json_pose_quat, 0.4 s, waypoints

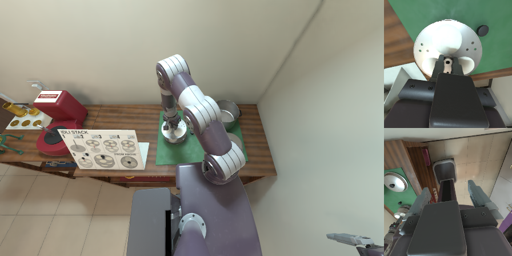R 335 -95 434, 0 0 -100, 0 -100 0, 94. L -133 521 146, 0 0 -100, 86 -51 -1, 22. Base. Head 85 60. Camera -55 68 915, 4 49 -87, 100 -9 0
{"right": {"position": [0.335, -0.095, 0.434], "rotation": [0.000, 1.000, 0.000, 0.000], "gripper": 0.094}, "left": {"position": [-0.133, 0.521, 0.146], "rotation": [0.003, -0.869, -0.495, 0.001], "gripper": 0.022}, "base": [0.000, 0.000, 0.000], "head": [1.482, 1.055]}

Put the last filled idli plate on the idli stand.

{"left": {"position": [-0.132, 0.522, 0.119], "gripper": 0.000}}
